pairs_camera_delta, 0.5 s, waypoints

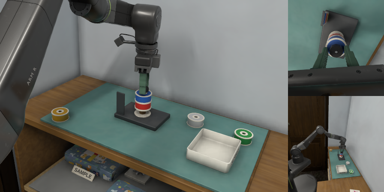R 0 -28 984, -5 90 44, 18 -43 89, 39. Base. Camera 1311, 5 -90 -44

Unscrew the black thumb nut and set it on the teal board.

position x=+0 y=+0 z=+1 rotation rx=-3.4 ry=+56.9 rz=+28.0 | base forward=+0 left=+0 turn_left=+0.0
